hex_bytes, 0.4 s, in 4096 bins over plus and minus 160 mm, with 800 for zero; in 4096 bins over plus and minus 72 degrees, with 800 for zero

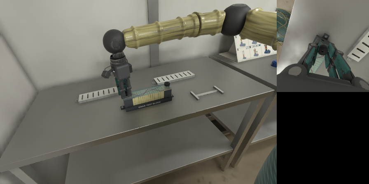R -100 364 532, 1 100 0, -47 0 88, 24. Base. Camera 457, -5 57 82, 100 10 0

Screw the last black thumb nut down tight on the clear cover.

7FB7EB8048097FB4A1B157FF800801
